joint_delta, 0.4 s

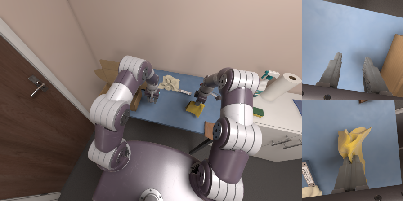R joints 1 44 15 81 0 39 -84, 526 -193 945, 0 0 -100, -99 11 0, 4. L joints -8 33 33 81 -1 33 9, 481 127 930, 0 0 -100, 0 100 0, 41. Torso joints 771. Base. Camera 13 17 1635, 55 14 -82, 24 -97 0

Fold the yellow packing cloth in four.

R515489512511501450424496 B500500500
